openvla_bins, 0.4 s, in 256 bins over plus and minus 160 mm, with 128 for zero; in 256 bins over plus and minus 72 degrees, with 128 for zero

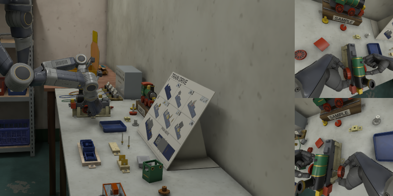R -292 55 1810, -62 31 72, 71 62 34, 22, tips 14 22 124, 15 72 125, 6 45 63, -10 43 56, -22 42 51. L -321 0 1914, -23 65 -72, -71 -62 -33, 22, tips 15 -21 125, 15 -71 125, 6 -45 63, -10 -42 56, -22 -41 51. Base. Camera 517, 5 -97 -22

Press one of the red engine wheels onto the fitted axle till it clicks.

126 126 135 128 128 128 18 128 128 128 128 128 128 128 128 128 128 128 128 128 128 128 128 135 128 128 128 128 19 128 128 128 128 128 128 128 128 128 128 128 128 128 128 128 128 128 128
